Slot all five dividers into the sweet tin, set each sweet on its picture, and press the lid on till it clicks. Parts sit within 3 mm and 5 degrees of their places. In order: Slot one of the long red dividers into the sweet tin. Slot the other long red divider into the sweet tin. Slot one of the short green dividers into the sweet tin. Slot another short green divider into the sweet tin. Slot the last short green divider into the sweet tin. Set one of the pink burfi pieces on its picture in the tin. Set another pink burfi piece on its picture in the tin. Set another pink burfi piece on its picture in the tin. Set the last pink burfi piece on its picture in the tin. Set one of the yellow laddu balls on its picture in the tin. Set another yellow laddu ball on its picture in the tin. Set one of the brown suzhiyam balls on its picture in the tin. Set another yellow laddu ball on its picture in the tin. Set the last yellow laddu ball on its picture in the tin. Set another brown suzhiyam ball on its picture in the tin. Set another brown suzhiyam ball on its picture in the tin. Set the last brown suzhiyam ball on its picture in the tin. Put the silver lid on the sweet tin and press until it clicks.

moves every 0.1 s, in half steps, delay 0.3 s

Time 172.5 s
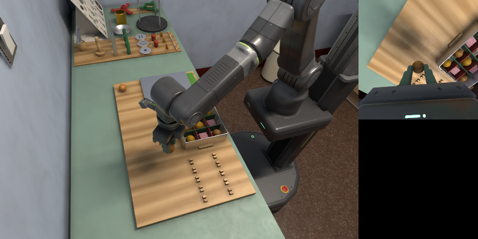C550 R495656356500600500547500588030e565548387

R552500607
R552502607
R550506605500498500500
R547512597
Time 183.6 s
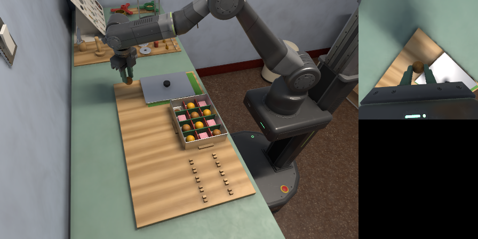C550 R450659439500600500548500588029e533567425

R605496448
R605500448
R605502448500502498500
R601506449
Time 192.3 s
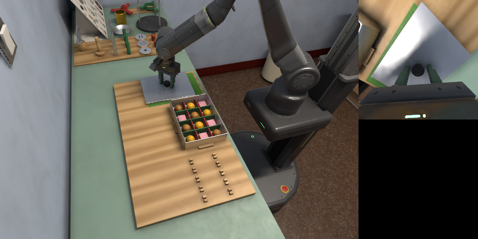C550 R489677451500600500413500549046e549551431

R502498500500500500460
R502498500
hold
hold
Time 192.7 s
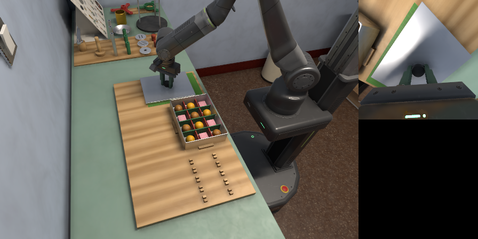C550 R489677451500600500413500549031e549551431

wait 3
R502482498
R502462496
R509436488500510500500
R517420473500522500500
R533426448500544502500
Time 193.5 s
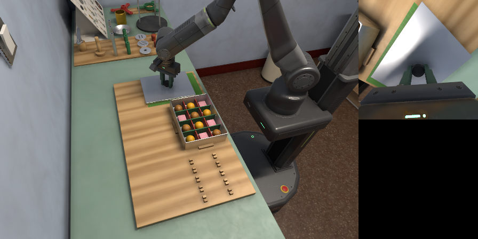C550 R489676451500600501413500549031e549550431

R546446422500562500500
R555466411500572500500
R557482409498576500500
R557492409498576500500
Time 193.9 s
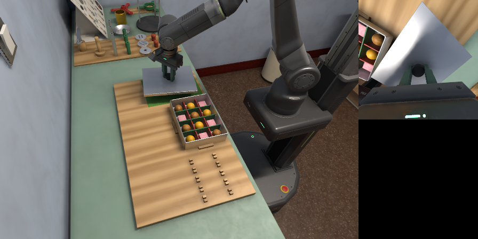C550 R492662445499600501424499564031e560542427

R557496411498576500500
R555500409500578500500
R555504411500576500500
R553508415498572500500
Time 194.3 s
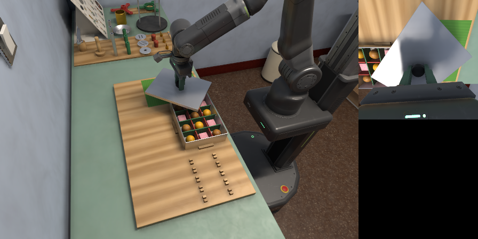C550 R504657425500600501469499595031e572536420

R546512424498564500500
R533516448498546500500
R520518471498526500500
R509510490
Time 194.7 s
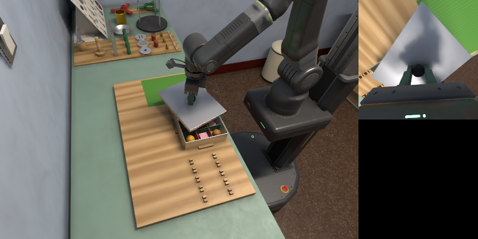C550 R515658406500600501525499597031e580533413

R502502498500502500500
hold
hold
hold
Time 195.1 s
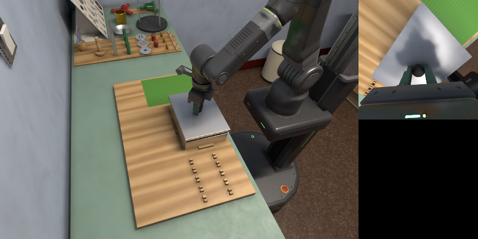C550 R520661398500600500547500588031e581534409

hold
hold
R500500502
hold
R502498502
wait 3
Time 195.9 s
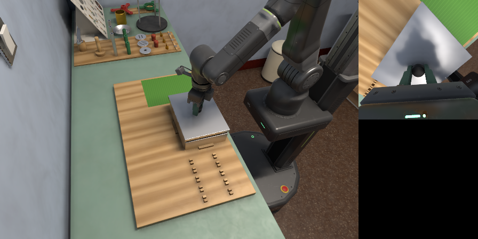C550 R520662398500600500547500588031e581534409

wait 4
R498502500496502496500
R496506500495502490500
R498508500496502492500
R502508500498500496500
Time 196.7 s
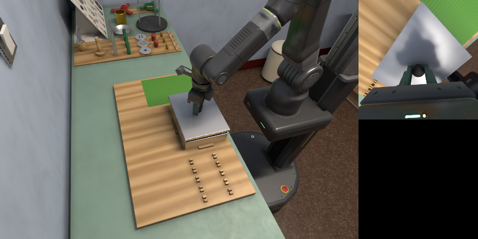C550 R520662398500600500547500588031e581534409

R508502498
R510498497500500500500
R510500497502500502500
R506504498502500504500
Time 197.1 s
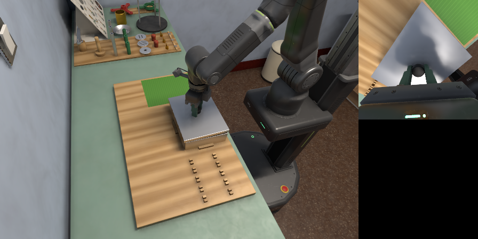C550 R520664398506600497548500588031e577535409

R504506498502500506500
R504506500502500506500
R502506500502500504500
R502506502
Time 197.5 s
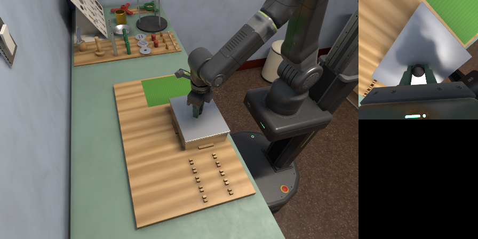C550 R521665398503600499548500588031e578535408

hold
R502500500500500500500
hold
hold
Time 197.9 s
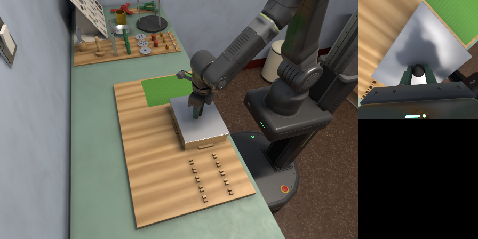C550 R521666398500600500548500588031e578535408

hold
hold
hold
R500508500
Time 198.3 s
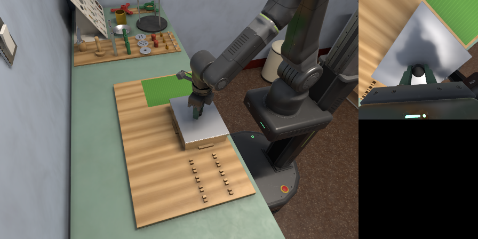C550 R521666398500600500548500588031e578535408

R500516502
R500522502
R500528502
R502532500
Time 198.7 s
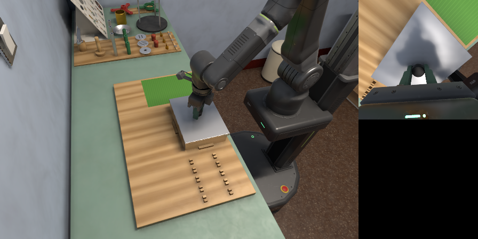C550 R521666398500600500548500588031e577535407

R502534500
R502532500
hold
R502522500
